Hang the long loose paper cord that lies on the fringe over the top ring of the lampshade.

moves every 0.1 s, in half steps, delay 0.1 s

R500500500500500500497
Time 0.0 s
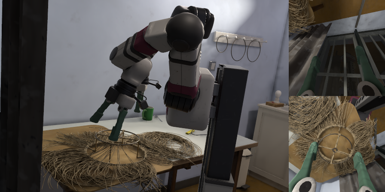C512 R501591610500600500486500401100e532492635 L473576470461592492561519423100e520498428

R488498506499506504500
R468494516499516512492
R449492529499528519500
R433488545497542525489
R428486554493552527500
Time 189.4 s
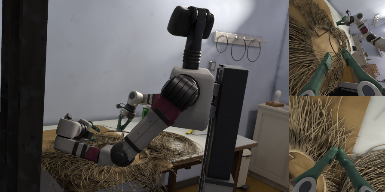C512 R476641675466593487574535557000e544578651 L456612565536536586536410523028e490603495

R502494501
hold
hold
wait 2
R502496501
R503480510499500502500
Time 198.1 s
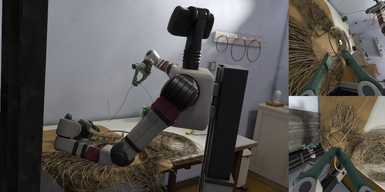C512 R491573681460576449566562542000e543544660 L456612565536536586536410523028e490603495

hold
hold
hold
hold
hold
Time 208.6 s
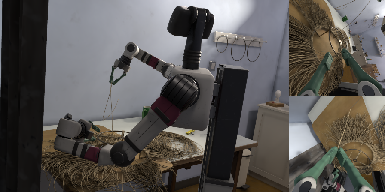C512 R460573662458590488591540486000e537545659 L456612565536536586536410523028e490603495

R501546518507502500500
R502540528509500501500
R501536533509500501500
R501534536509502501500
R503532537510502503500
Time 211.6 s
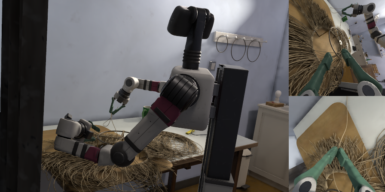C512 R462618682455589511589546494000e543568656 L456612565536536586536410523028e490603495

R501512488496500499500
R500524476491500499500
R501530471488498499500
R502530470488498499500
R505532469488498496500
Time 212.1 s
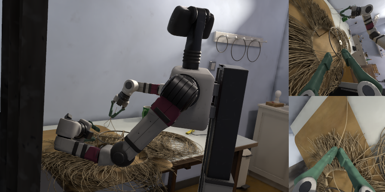C512 R462624677456589505589545492000e543571655 L456612565536536586536410523028e490603495

R506532468486496495500
R505528466485496494500
R505526466485494494500
R505526469485494494500
R508526469485494494500
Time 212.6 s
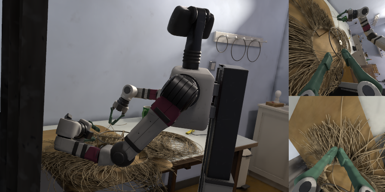C512 R464632668460591491592539490000e541576652 L456612565536536586536410523028e490603495

R508522471486496495500
R506518475488496496500
R503512485492498497500
hold
hold
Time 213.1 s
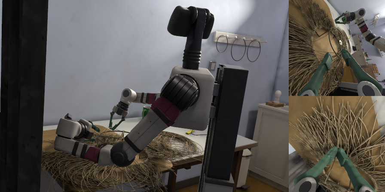C512 R465637662464591480593534489000e539581650 L456612565536536586536410523028e490603495

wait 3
R502490511502490501500
R503480522504482505500
R503478527502480507500
R502478528502480507500
R502478528504480508500
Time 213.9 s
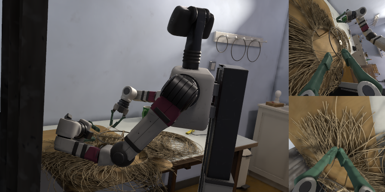C512 R466633666464591478593537500000e538578651 L456612565536536586536410523028e490603495

R501478526504478508500
R502480521503478510500
R501482518500476510500
R501486513500476510500
R500490507499476509500
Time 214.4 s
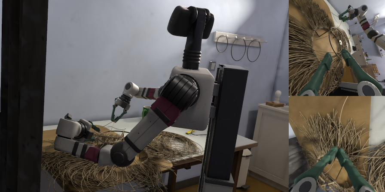C512 R466628672462588471587545520000e534574652 L456612565536536586536410523028e490603495

R498492506499474509500
R499492504499474509500
R500494503499476509500
R498498499497476508500
R498510489495482504500
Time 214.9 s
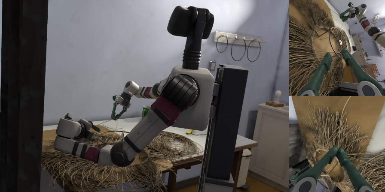C512 R466625674462584461576553539000e526571652 L456612565536536586536410523028e490603495

R497522480496492499500
R498526479497498498500
R498528479496500499500
R498528479494500498500
R498526479495500496500
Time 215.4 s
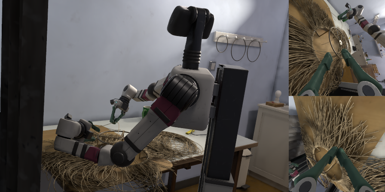C512 R465631669464581454571556543000e520573649 L456612565536536586536410523028e490603495

R497526478495500496500
R499522482497502498500
R500512490
hold
R500500500
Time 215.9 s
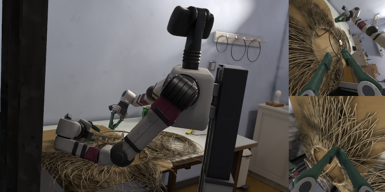C512 R465637665466580451573555540000e519576647 L456612565536536586536410523028e490603495

hold
R498500499500500500524
hold
hold
hold
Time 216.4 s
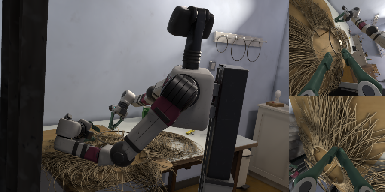C512 R465637665466580451573555540000e519576647 L456612565536536586536410523028e490603495

hold
hold
hold
hold
R502498501
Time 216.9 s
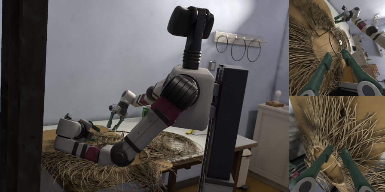C512 R465637665466580451573555540024e519576647 L456612565536536586536410523028e490603495

R504490508500502500500
R505480516499504502500
R509474519499506502500
R510472520502508501500
R515468521503508502500
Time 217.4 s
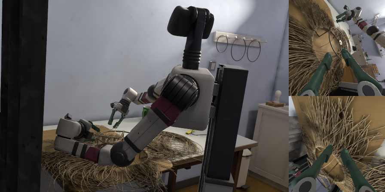C512 R466633668464580452574556537024e521574649 L456612565536536586536410523028e490603495

R517462520500508503500
R522452524500510503500
R524444525503510502500
R525440523503510502500
R527438524502508504500
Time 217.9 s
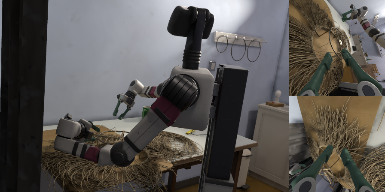C512 R472620675458580458576557532024e533571653 L456612566536536586536410523028e490603495

R527434524500506503500
R524430525502504501500
R521432523502504501500
R520436520502502501500
R519446519502502501500
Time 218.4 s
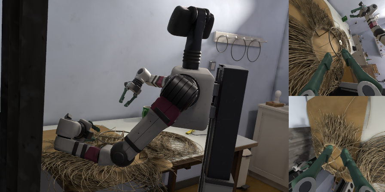C512 R478601682454580462577557529024e543560658 L456612565536536586536410523028e490603495

R514458515
R507478508
R502492501
hold
hold
